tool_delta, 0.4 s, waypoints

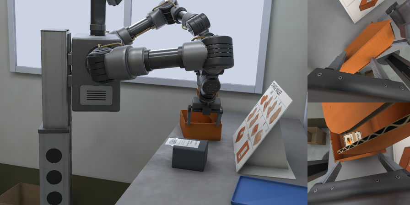R 225 419 1538, -1 90 44, 100 0 1, 110. L 253 292 1669, 10 99 0, -83 9 -55, 73. Base. Camera 500, 1 22 98, 100 -4 0

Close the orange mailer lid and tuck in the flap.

R496500508500498499501 L478533532508505500504 B500500500
